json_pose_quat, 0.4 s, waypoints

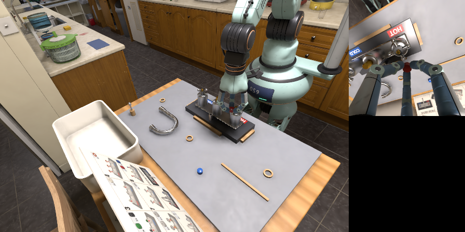R 438 86 1013, 0 1 -100, 81 59 1, 15, tips 0 -15 146, 14 8 146, -13 7 146. Base. Camera 896 406 1472, -41 -63 -66, -77 62 -12
{"arm": {"position": [0.438, 0.086, 1.013], "rotation": [0.002, -0.453, -0.892, -0.004], "gripper": 0.015, "thumb": [0.000, -0.015, 0.146], "index": [0.014, 0.008, 0.146], "middle": [-0.013, 0.007, 0.146]}, "base": [0.000, 0.000, 0.000]}

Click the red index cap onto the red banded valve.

{"arm": {"position": [0.401, 0.082, 1.021], "rotation": [0.001, -0.265, -0.964, -0.002], "gripper": 0.000, "thumb": [0.000, -0.007, 0.142], "index": [0.003, 0.002, 0.140], "middle": [-0.002, 0.001, 0.140]}}
